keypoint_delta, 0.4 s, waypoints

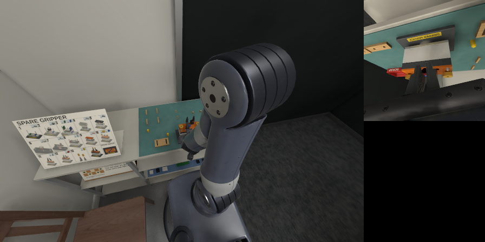R 58 600 371, 6 75 65, -97 21 -15, 11. Base. Head -13 52. Camera 732, 1 79 62, 100 -1 0

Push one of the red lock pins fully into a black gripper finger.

R494506500486498504507495505 B500500500
